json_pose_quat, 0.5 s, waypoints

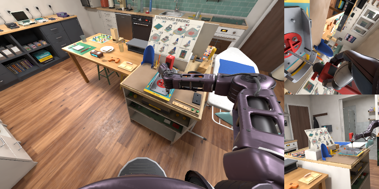R 666 -168 195, 74 -61 -29, 63 77 -1, 36, tips 12 13 105, 21 62 105, 6 62 105, -8 36 47, -18 35 43. Base. Head 0 50. Camera 129 -2 578, 64 0 -77, 0 -100 0
{"arm": {"position": [0.666, -0.168, 0.195], "rotation": [0.560, 0.266, 0.757, -0.206], "gripper": 0.036, "thumb": [0.012, 0.013, 0.105], "index": [0.021, 0.062, 0.105], "middle": [0.006, 0.062, 0.105], "ring": [-0.008, 0.036, 0.047], "little": [-0.018, 0.035, 0.043]}, "base": [0.000, 0.000, 0.000], "head": [0.004, 0.878]}

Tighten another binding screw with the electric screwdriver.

{"arm": {"position": [0.662, -0.168, 0.190], "rotation": [0.558, 0.273, 0.755, -0.210], "gripper": 0.021, "thumb": [0.014, 0.041, 0.097], "index": [0.019, 0.049, 0.102], "middle": [0.005, 0.047, 0.100]}}
